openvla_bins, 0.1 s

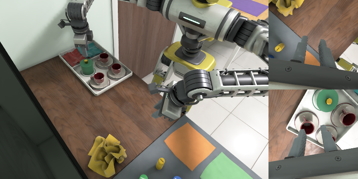R -234 -184 854, -6 56 83, 1 -83 56, 31. L 77 74 613, -38 42 82, 30 -79 54, 25. Base. Camera 750, 5 -65 -76

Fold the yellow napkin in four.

136 138 118 126 119 119 73 128 129 127 127 125 119 58 128 128 128
